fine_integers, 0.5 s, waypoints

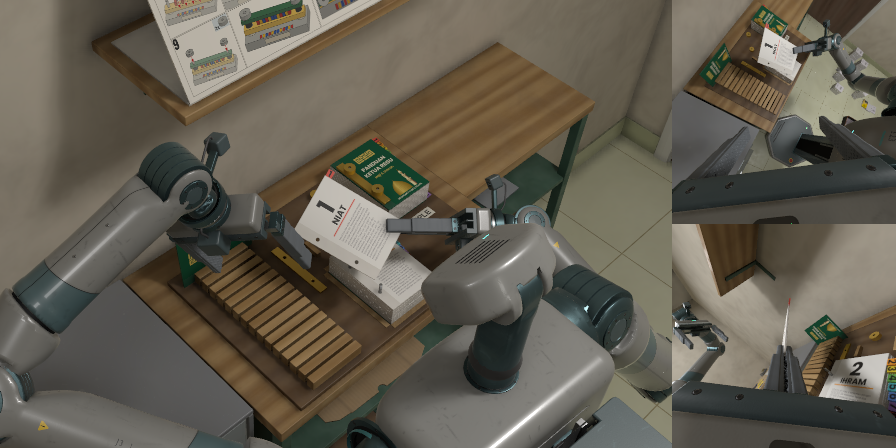R 486 -265 188, 54 83 11, 49 -21 -84, 2. L 415 85 419, -4 -45 -89, -74 -59 33, 128. Base. Camera -319 632 1512, 49 -46 -74, -65 -76 5
48631,-26534,18820,-15289,149,-9184,246,41533,8528,41859,24578,-11000,2099,12800,0,0,0

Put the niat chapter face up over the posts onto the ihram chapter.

44033,-31146,11605,-14432,6581,-7949,46,41541,8540,41856,24594,-11003,2098,12800,0,-5,1
